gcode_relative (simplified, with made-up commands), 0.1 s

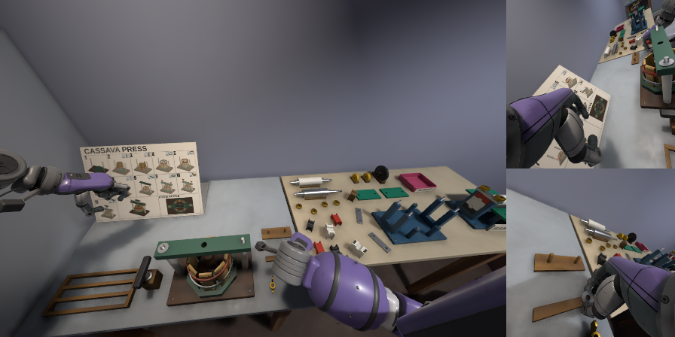R 332 -222 19, 1 0 -100, 60 -80 1, 24, tips 15 28 125, 24 65 126, 6 69 125, -10 40 66. L 550 280 202, 0 0 -100, -50 87 0, 21, tips 17 -22 106, 17 -72 108, 6 -44 74, -10 -40 66. Base. Camera 137 -25 607, 73 -22 -65, -29 -96 0

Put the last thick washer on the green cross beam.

T1 G91 G1 X0.0 Y0.0 Z0.0 A0.0 B0.0 C0.0 S9.4
T1 M100 (thumb) -0.1 3.6 0.1
T1 M100 (index) 0.1 3.6 0.9
T1 M100 (middle) 0.0 -2.1 -0.1
T2 G91 G1 X0.0 Y0.0 Z0.0 A0.0 B0.0 C0.0 S21.3
